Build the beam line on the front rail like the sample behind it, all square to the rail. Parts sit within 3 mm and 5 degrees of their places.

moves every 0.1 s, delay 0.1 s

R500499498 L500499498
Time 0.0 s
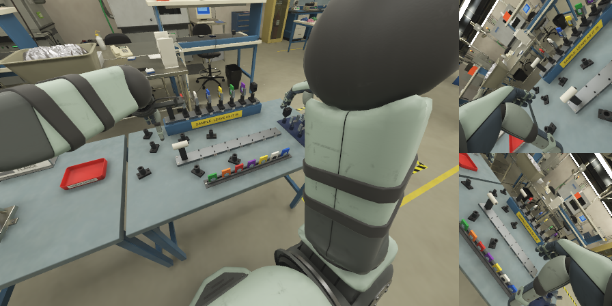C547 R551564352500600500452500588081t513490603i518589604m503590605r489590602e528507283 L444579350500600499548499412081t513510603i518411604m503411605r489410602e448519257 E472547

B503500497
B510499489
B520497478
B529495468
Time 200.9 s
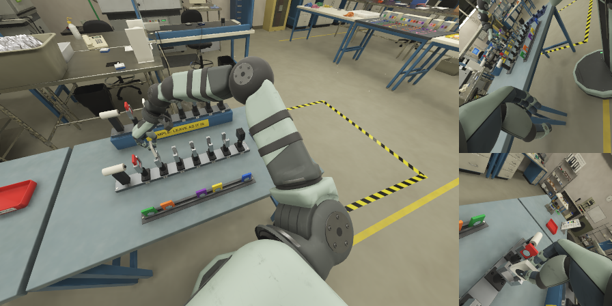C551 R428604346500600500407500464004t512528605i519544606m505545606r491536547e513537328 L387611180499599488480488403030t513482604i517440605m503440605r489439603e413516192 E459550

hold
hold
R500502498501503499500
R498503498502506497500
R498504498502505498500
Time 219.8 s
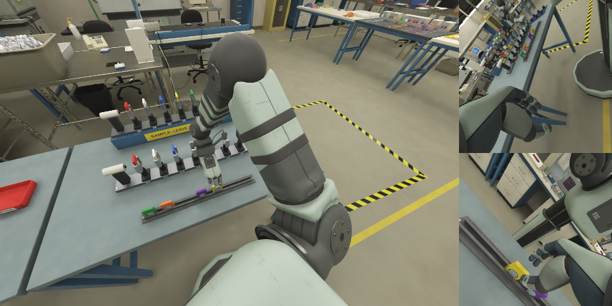C551 R488628324500600500536500407026t513520605i520559606m506558605r492534555e505525314 L387611180499599488480488403030t513482604i517440605m503440605r489439603e413516193 E459550

R502500500501500500500
hold
R501499500500500500500
hold
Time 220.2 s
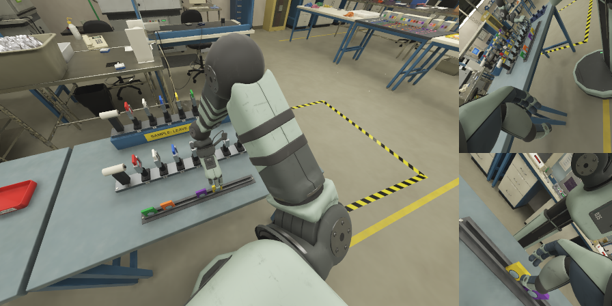C551 R488628324500600501536500407026t513520605i520559606m506558605r492534555e504525313 L387611180499599488480488403030t513482604i517440605m503440605r489439603e413516193 E459550

R501500500
hold
R501504499
R502510496500499500500
R502514496500498500500t500505500i500496500m500497500
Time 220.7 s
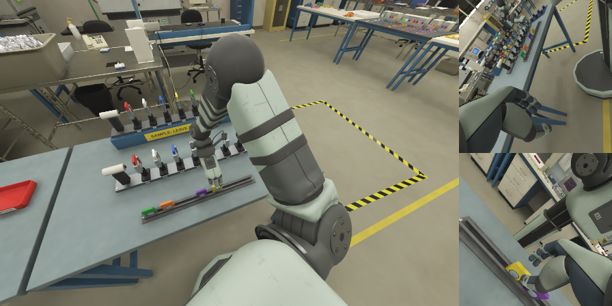C551 R488629323500600500536500407026t513520605i520559606m506558605r492534555e503526313 L387611180499599488480488403030t513482604i517440605m503440605r489439603e413516193 E459550

R502516498t500506500i500494500m500496500
R501514500m500496500
R501511500i500498499m500499500
R501507500t500506498i500497499m500497499r500500499
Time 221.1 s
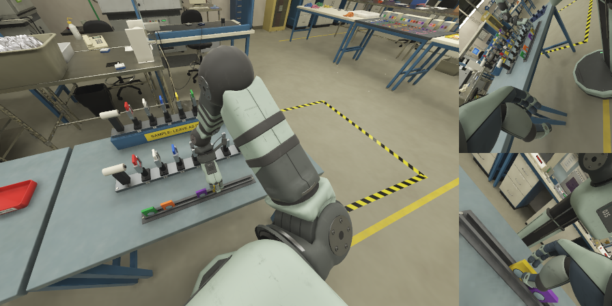C551 R489636323500600500537500407017t513525605i520554606m506555605r492534555e500530315 L387611180499599488480488403030t513482604i517440605m503440605r489439603e413516192 E459550

R502504499t500502500i500496500m500498500r500500501
Rt500503500m500496500
R501500500i500497501m500496501r500500501
Rt500499500i500499500m499500500
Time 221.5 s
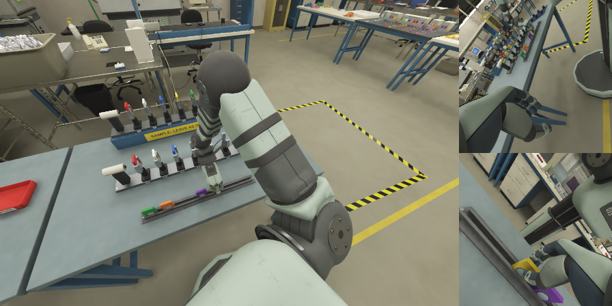C551 R489637322500600500537500407010t513529604i520550605m506552605r492534556e500531315 L387611180499599488480488403030t513482604i517440605m503440605r489439603e413516193 E459550

Rt500505499i500497499m500498499r500500499
Rt500501500i500499499m500498500
Ri500498500m500499500
Rt500504498i499496499m500498499r500500498
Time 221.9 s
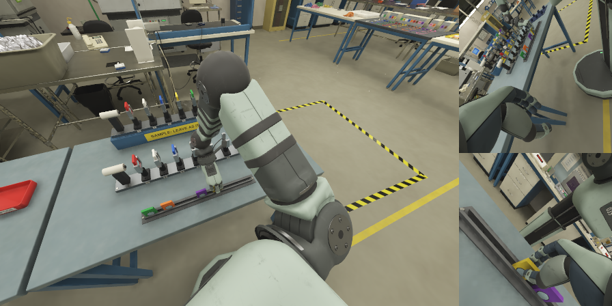C551 R488637323500600500537500407007t513530604i520549605m505550605r492534555e500531315 L387611180499599488480488403030t513482604i517440605m503440605r489439603e413516192 E459550

R502498500t501507498i499495499m500497499r500500497
R502492500t501507498m500497499
R501484500500501500500r500500498
R500479501500506500500i500495498r500500498
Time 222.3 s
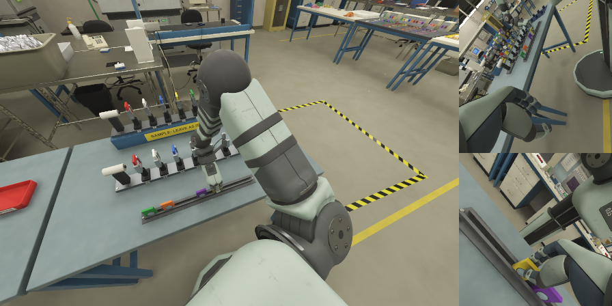C551 R489635323500600500537500407005t513531604i519548605m505549605r492534552e501528314 L387611180499599488480488403030t513482604i517440605m503440605r489439603e413516192 E459550

R499477502500513500500t501507498m500497499r500500498
R498478505499516500500r500500498
R496479508499517500500
R494480510500518500500i499496499r500500498
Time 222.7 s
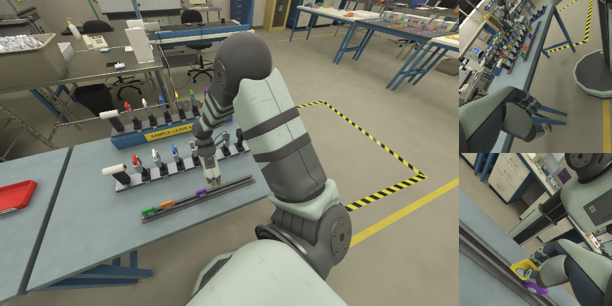C551 R487626324500600500519500402005t513531604i520547605m506548605r492534550e512524317 L387611180499599488480488403030t513482604i517440605m503440605r489439603e413516193 E459550

R493482512501519500500
R492484513500518500500
R491485513500518500500r500501499
R490486515500518500500
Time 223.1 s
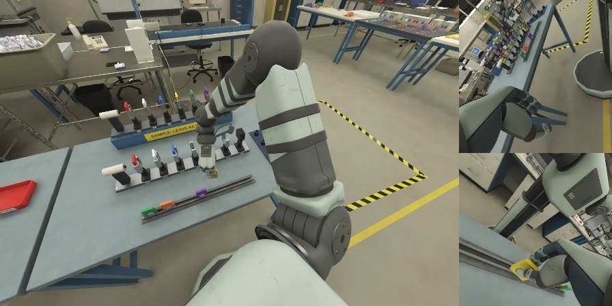C551 R484618329500600500492500400005t513531604i520547605m506549605r492534548e522523321 L387611180499599488480488403030t513482604i517440605m503440605r489439603e413516192 E459550

R490486515500518500500
R490488516500518500500
R489488516500517501500r500501499
R489489516500517500500
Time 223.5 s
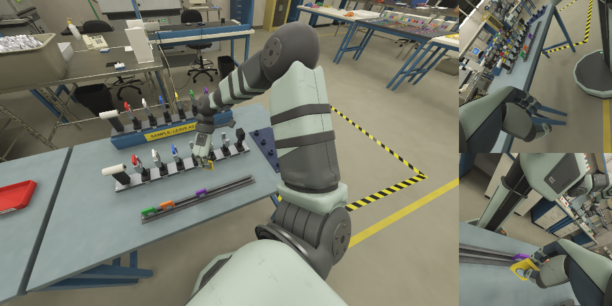C551 R479612336500600500466500406005t513531604i520547605m506549605r492535548e530524324 L387611180499599488480488403030t513482604i517440605m503440605r489439603e413516192 E459550

R489490516501518500500
R488490517501518500500
R489490517500518500500
R489490516500518500500
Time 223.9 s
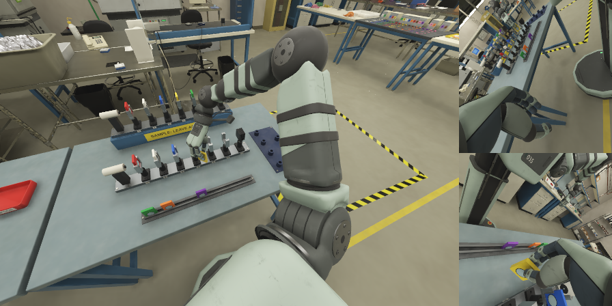C551 R473608343500600500442500418005t513531604i520547605m506549605r492536547e534526326 L387611180499599488480488403030t513482604i517440605m503440605r489439603e413516192 E459550

R489491516500518500500
R488491517501518500500
R488491518501518500500
R489491517500517500500
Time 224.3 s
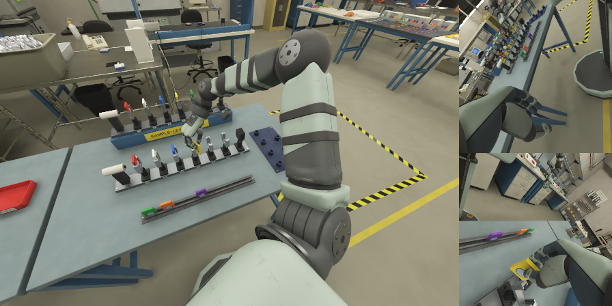C551 R468604351500600500422500437005t513531604i520547605m506549605r492536547e535527327 L387611180499599488480488403030t513482604i517440605m503440605r489439603e413516192 E459550

R489492516500517500500
R489496516501517501500
R491499513501515500500
R495503508500509500500
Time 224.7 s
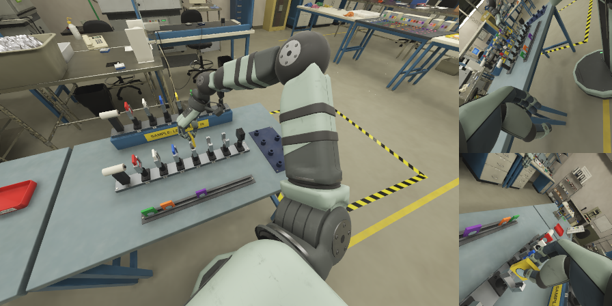C551 R463602358500600500409500458005t513531604i520547605m506549605r492536547e535527327 L387611180499599488480488403030t513482604i517440605m503440605r489439603e413516192 E459550

R499505502
R501506500
R502504499
hold
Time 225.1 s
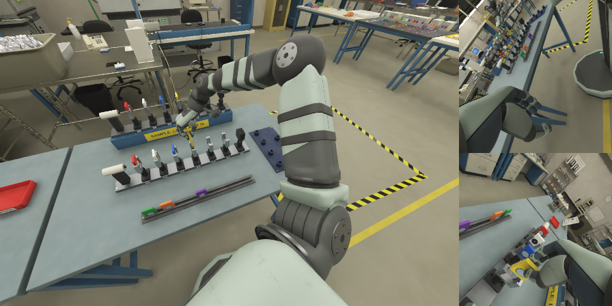C551 R462604359500600500407500463005t513531604i520547605m506549605r492536547e534529328 L387611180499599488480488403030t513482604i517440605m503440605r489439603e413516192 E459550

R501500499
hold
R501500500
R501500500
Rt502507498i499495498
hold
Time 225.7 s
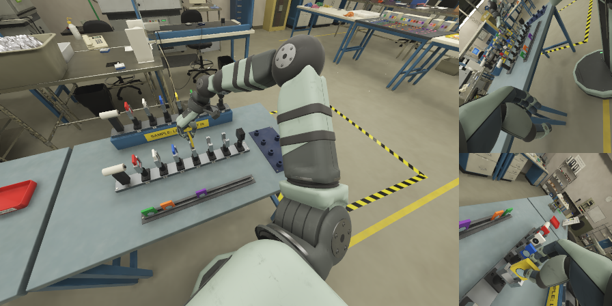C551 R462604359500600500407500463005t513531604i520547605m506549605r492536547e534529328 L387611180499599488480488403030t513482604i517440605m503440605r489439603e413516192 E459550

hold
R501501500500503501500
R501503501499506502500
R502504501499505502500e507505504
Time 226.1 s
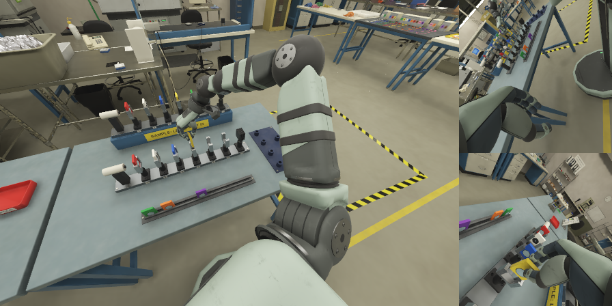C551 R461605359499600500406499466005t513531604i520547605m506548605r492536547e535529328 L387611180499599488480488403030t513482604i517440605m503440605r489439603e413516192 E459550

R502505500500502502500
R501506500500501501500
R501506500
R501504499
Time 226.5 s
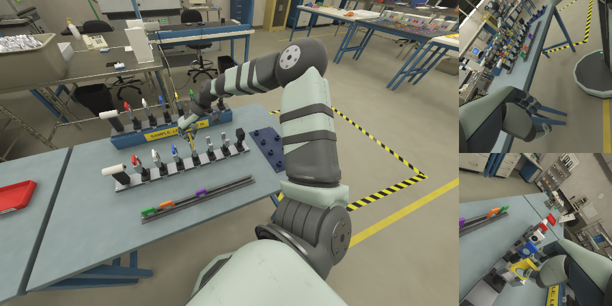C551 R461607360497600499405497469005t513531604i520547605m506548605r492536547e536530329 L387611180499599488480488403030t513482604i517440605m503440605r489439603e413516192 E459550

R501502499
hold
hold
hold
R501508499
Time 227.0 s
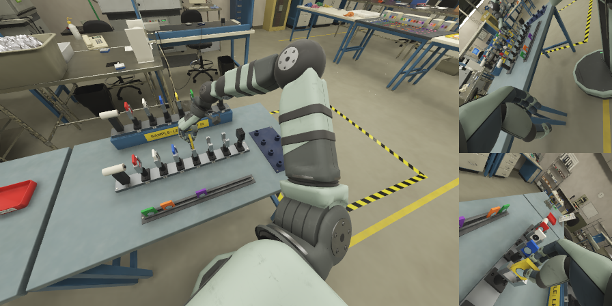C551 R461608360497600499405497469005t513531604i520547605m506548605r492536547e536531330 L387611180499599488480488403030t513482604i517440605m503440605r489439603e413516192 E459550

R501517499501501500500
R501517499
R501512499t501505499i499497499
R502507499t500502500i500499500m500499500
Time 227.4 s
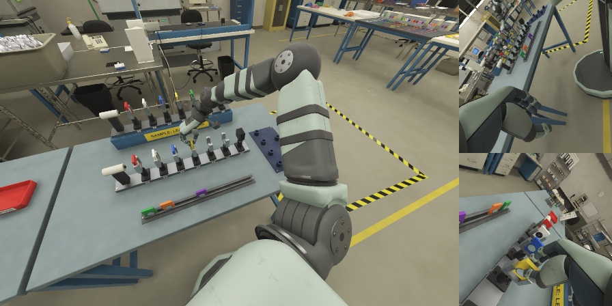C551 R461614360497600500405497470005t513531604i520547605m506548605r492536547e534533331 L387611180499599487480488403030t513482604i517440605m503440605r489439603e413516192 E459550

R502503500t500499500i500501500m500501500
hold
R501500500500500499500i500501500m500501500
Rt500499500i500501500m500502500
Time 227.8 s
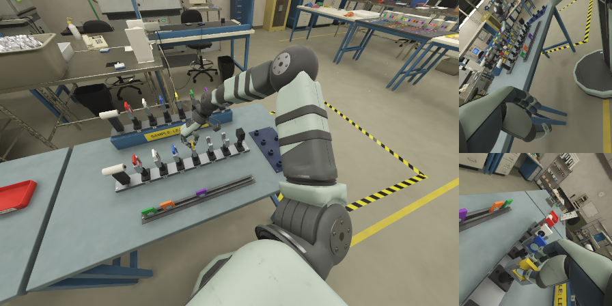C551 R462616360497600500405497470007t513529604i520548605m506549605r492536547e534533331 L387611180499599488480488403030t513482604i517440605m503440605r489439603e413516192 E459550

Rt500497500i500503500m500503500
R501500499t500493500i500508500m500506500r500499502
Rt500494500r500499504
Rr500500505
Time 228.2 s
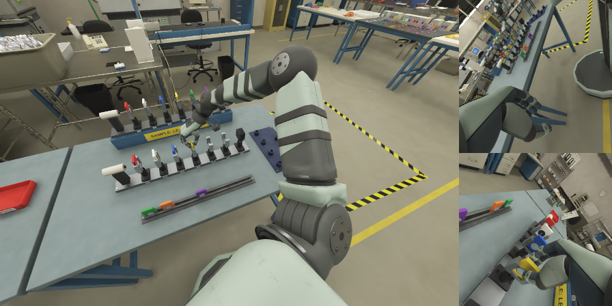C551 R461616360498600500405498470016t513525604i520553605m506554605r492535548e534533331 L387611180499599488480488403030t513482604i517440605m503440605r489439603e413516192 E459550

Rr500499505
Rr500499504
Rr500499503
R501495500t500497500i499502500m500503500
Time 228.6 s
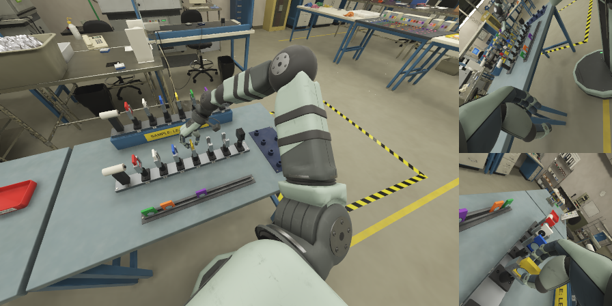C551 R461616360498600500405498470021t513522604i521556605m506556605r492534554e534533331 L387611180499599488480488403030t513482604i517440605m503440605r489439603e413516192 E459550

R501487500r500500501
R500480497500497500500
R497477491500491500500i500501500
R493482485500486501500
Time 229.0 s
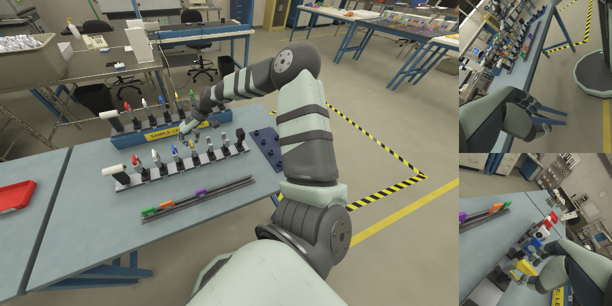C551 R461610359498600499406498467026t513520604i520558605m506558605r492534555e534531329 L387611180499599487480488403030t513482604i517440605m503440605r489439603e413516192 E459550

R489490479500483501500
R487498475500481500500
R486503473500480500500
R487505473500481500500
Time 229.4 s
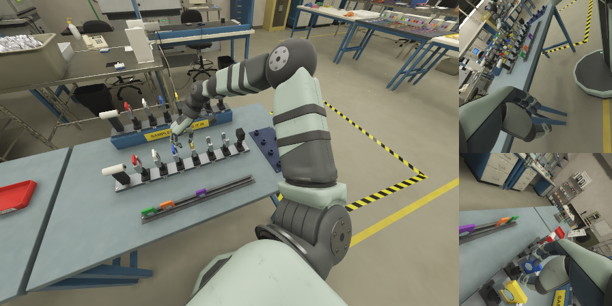C551 R456607350498600499417498444026t513520604i520559605m506559605r492534555e528530328 L387611180499599488480488403030t513482604i517440605m503440605r489439603e413516192 E459550

R487506473500481500500
R487507474500481500500
R488507474500481500500
R488508474500481500500
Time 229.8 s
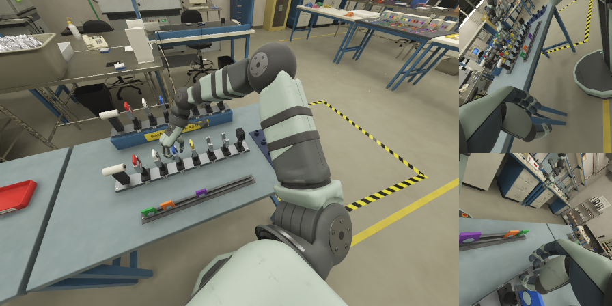C551 R450610339499600499437499423026t513520604i520559605m506559605r492534555e519532327 L387611180499599488480488403030t513482604i517440605m503440605r489439603e413516192 E459550

R487509475500481500500
R487509474500481500500
R488509475500481501500
R488509475500481501500
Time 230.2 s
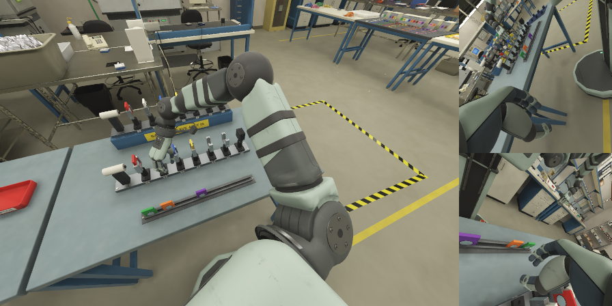C551 R444614327499600499461499408026t513520604i520559605m506559605r492534555e508535325 L387611180499599488480488403030t513482604i517440605m503440605r489439603e413516192 E459550

R488509475500481500500
R488509475500481500500
R488510474500481500500
R488510474500481500500
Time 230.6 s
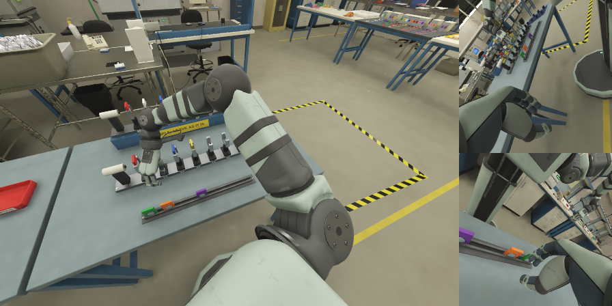C551 R438618317499600499489499401026t513520604i520559605m506559605r492534555e497540321 L387611180499599488480488403030t513482604i517440605m503440605r489439603e413516192 E459550

R488510475500481500500
R488510476500481501500
R488512476501481501500
R489512477501482500500
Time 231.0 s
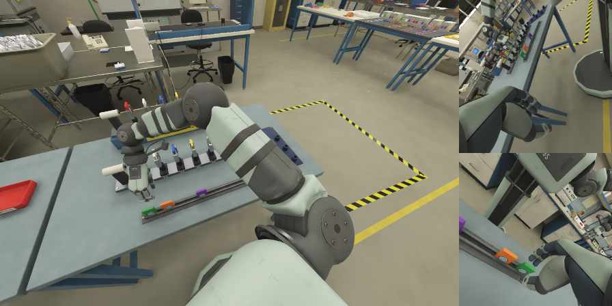C551 R432623306500600499517499402026t513520604i520559605m506559605r492534555e487547314 L388611180499599488480488403030t513482604i517440605m503440605r489439603e413516193 E459550

R491513479500484500500
R494510486500488500500
R498505494
hold
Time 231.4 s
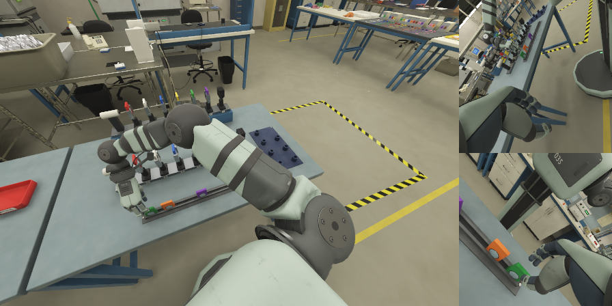C551 R428628299500600500538500407027t513520604i520559605m506559605r492534555e481553310 L388611180499599488480488403030t513482604i517440605m503440605r489439603e414516193 E459550

hold
hold
hold
hold
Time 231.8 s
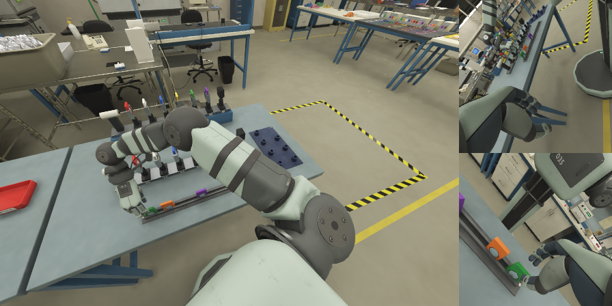C551 R428628299500600500538500407027t513520604i520559605m506559605r492534555e481552310 L388611180499599487480488403030t513482604i517440605m503440605r489439603e413516193 E459550

R502506498
R503513497500501500500t500501500i500498500m499499500
R503516498t500505500i500494500m499496500
R502515499
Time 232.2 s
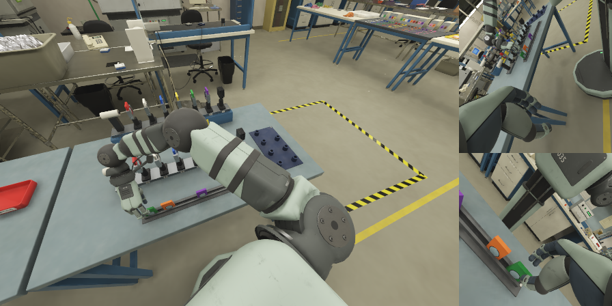C551 R429632298500600500537500407025t513520604i520558606m505558605r492534555e480555310 L388611180499599488480488403030t513482604i517440605m503440605r489439603e413516193 E459550

R502512500m500496500
R502509500m500499500
R501505500t500506499i500496499m500498499r500500499
Rt500501500i500496500m500498500r500500501
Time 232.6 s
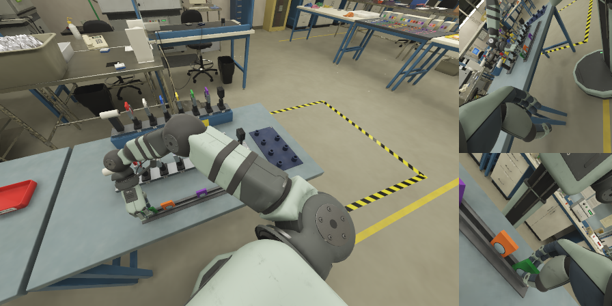C551 R429637298500600500537500407017t513525604i520553605m505554605r492534555e479557309 L388611180499599488480488403030t513482604i517440605m503440605r489439603e414516193 E459550

R502500499t500503500m500496500
Rt500502501m500497501r500500501
Rt499500500m500501500
Rt500504499i500497499m500499499r500500499
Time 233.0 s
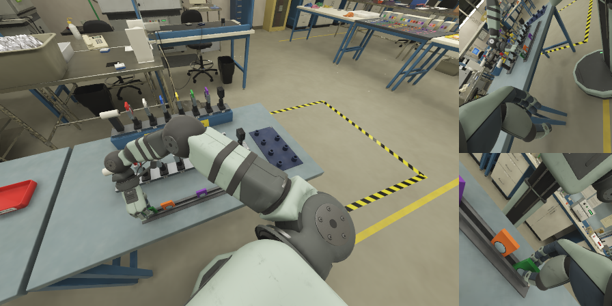C551 R429637298500600500537500407010t513528605i520549606m505551605r492534556e479557309 L388611180499599488480488403030t513482604i517440605m503440605r489439603e414516193 E459550

Rt500502500i500498500m500498500r499500500
Rt500504500i500495500m500496500r499500500
Rt500498500i500501500
Rt500498500i500500499m500496500
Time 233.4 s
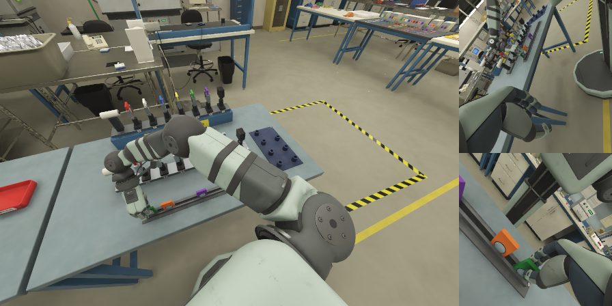C551 R429637298500600500537500407006t513530605i520547606m505549605r491534555e479557309 L388611180499599488480488403030t513482604i517440605m503440605r489439603e414516193 E459550

Rm500496500r501500500
Rm500496500
Rt500502500m501500500
Rt500507498i499498500m500499499r500500499
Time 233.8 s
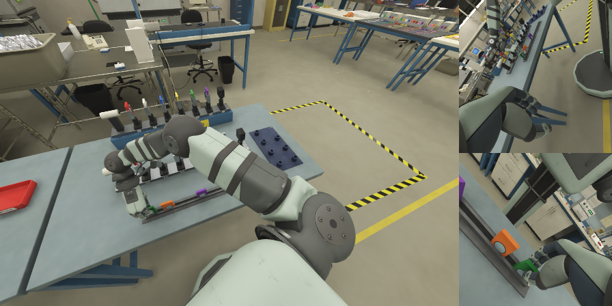C551 R429637298500600500537500407007t513527605i520548605m505546605r492534555e479557309 L388611180499599488480488403030t513482604i517440605m503440605r489439603e414516193 E459550

R501498500t501510497i499497499m500498498r500500497
R501491500m499497498
R502482501500501501500i500496499m500495498
R505472504500507501500r500500498
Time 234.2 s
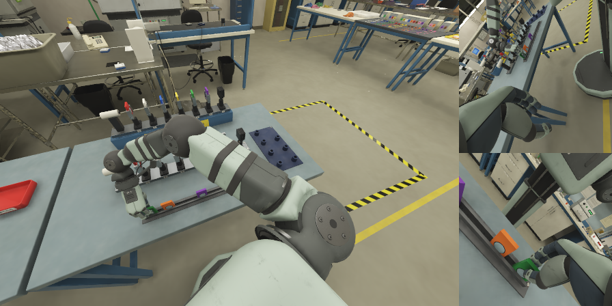C551 R429635298500600500537500407005t513530604i519547605m505547605r492534553e480555309 L388611180499599488480488403030t513482604i517440605m503440605r489439603e414516193 E459550

R508466507500514500500r500500498
R512465513500517500500t500507498r500500498
R516469519500518500500
R519473524500518500500m499496498r500500498
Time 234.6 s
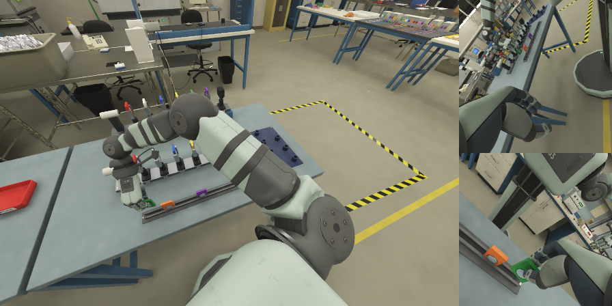C551 R432621302499600500518500402004t513530604i520547605m506546605r492534551e489542314 L388611180499599488480488403030t513482604i517440605m503440605r489439603e413516193 E459550

R521477527499518499500
R522480528499518499500
R523482528500518500500r500501498e533484514
R523484529501518500500
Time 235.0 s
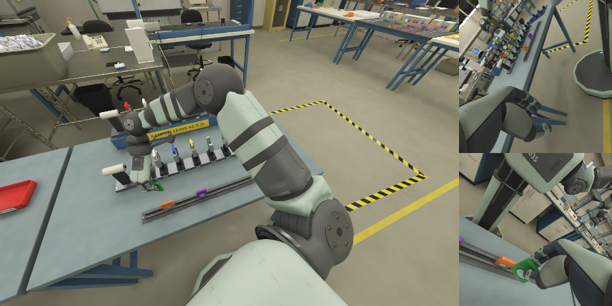C551 R440612314500600499491499400004t513530604i520547605m505546605r492534549e503533320 L388611180499599488480488403030t513482604i517440605m503440605r489439603e413516192 E459550

R524486529500518500500
R524487530500518500500
R524488530500518500500r500501499
R524489530500517500500
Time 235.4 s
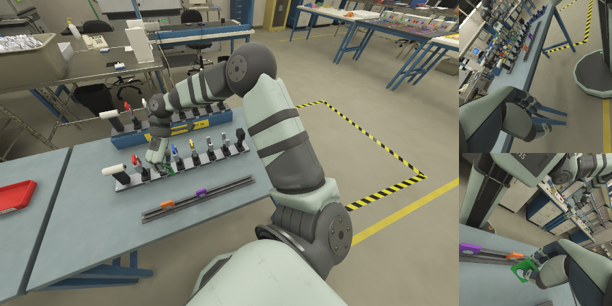C551 R450606327500600500464500407004t513530604i520547605m505546605r492535548e517528324 L387611180499599488480488403030t513482604i517440605m503440605r489439603e413516192 E459550

R524490531500518500500
R524490531500518499500
R525490531501518499500
R524491531501518500500
